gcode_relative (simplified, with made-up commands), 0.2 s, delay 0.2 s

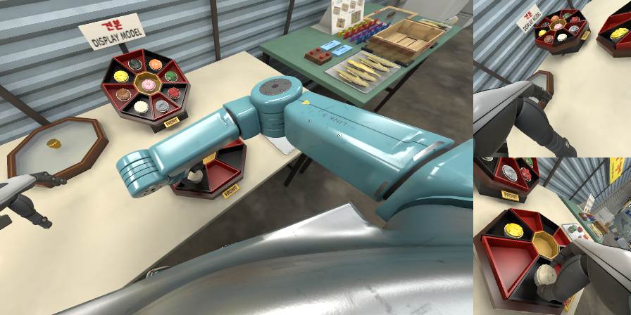R 388 27 68, 0 0 -100, 68 -74 0, 26, tips 15 18 124, 15 74 125, 6 45 62. L 407 391 102, 0 0 -100, -100 5 0, 96, tips 15 12 123, 21 -105 124, 4 -105 125. Base. Head -19 57. Camera 124 -22 529, 51 -17 -84, -32 -95 0

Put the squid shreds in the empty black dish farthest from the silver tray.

T1 G91 G1 X0.3 Y-0.2 Z-11.1 A0.0 B0.0 C0.0 S10.8
T1 M100 (thumb) -0.9 -2.0 0.9
T1 M100 (index) -0.1 1.2 0.4
